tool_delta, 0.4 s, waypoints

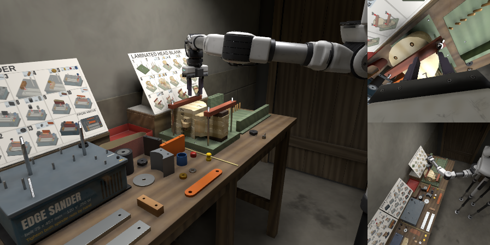R 47 251 1137, -1 100 0, 86 0 50, 47. Base. Camera 1248, -1 33 94, 100 2 0

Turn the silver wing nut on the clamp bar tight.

R539489500500500501499 B500500500
